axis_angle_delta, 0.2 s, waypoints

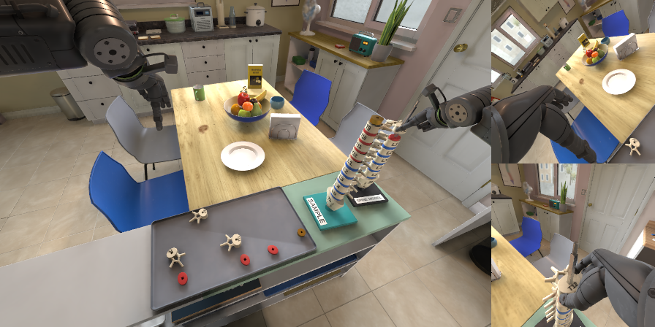R 576 -569 325, 47 27 -84, 50 -87 0, 21, tips 13 16 104, 13 61 105, 5 38 53, -8 35 47, -18 35 43. L 556 119 435, 0 0 -100, -100 0 0, 81, tips 13 10 103, 18 -89 104, 3 -90 105, -11 -90 102, -24 -88 86. Base. Head -8 44. Camera 135 -13 662, 71 -10 -70, -14 -99 0

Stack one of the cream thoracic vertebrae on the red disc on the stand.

right position: -0.1 0.0 -1.9; rotation: 0.86 0.30 -0.42 0.1; gripper: 0.6; thumb: 0.1 1.0 -0.2; index: 0.1 -0.9 -0.2; middle: 0.0 0.0 0.0; ring: 0.0 0.0 0.0; little: 0.0 0.0 0.0
left position: 0.0 0.0 0.0; rotation: -1.00 -0.02 -0.02 0.1
base: 0.0 0.0 0.0
head: -0.1 0.0
